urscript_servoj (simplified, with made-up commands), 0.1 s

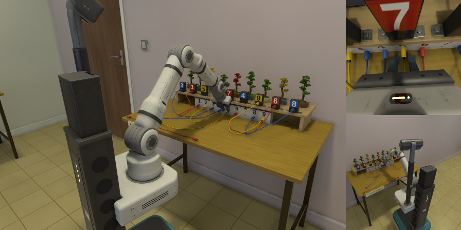R joints -11 37 92 0 16 0, 757 134 47, 57 11 -82, 20 -98 1, 26. Torso joints 310. Base. Camera -370 -766 568, 57 74 -36, 78 -63 -4
servoj([-0.1899, 0.6406, 1.6130, -0.0054, 0.2731, -0.0045])
rq_move(195)
set_torso([0.310])
set_base([0.000, 0.000, 0.0000])

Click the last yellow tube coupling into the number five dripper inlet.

servoj([-0.1843, 0.5368, 1.6934, 0.1548, 0.3064, -0.2231])
set_base([0.000, 0.000, 0.0003])
